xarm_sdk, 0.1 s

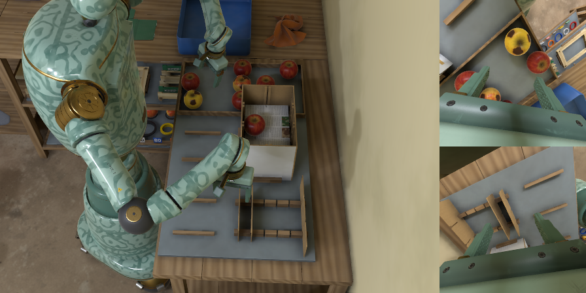R 453 -320 206, -1 0 -100, -99 16 1, 78. L 349 212 159, -19 11 -97, -62 76 21, 84. Base. Camera 483 -1120 1454, -5 61 -79, 100 5 -2
right.set_servo_cartesian([452.8, -320.4, 205.6, 179.5, -0.2, -99.1])
right.set_gripper_position(602)
left.set_servo_cartesian([348.5, 212.3, 158.9, 167.9, -4.6, -139.8])
left.set_gripper_position(646)
base.move(0.0, 0.0, 0.0)

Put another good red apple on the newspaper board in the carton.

right.set_servo_cartesian([452.8, -320.3, 205.6, 179.5, -0.3, -99.1])
left.set_servo_cartesian([319.4, 250.4, 135.4, 166.2, -5.3, -132.1])
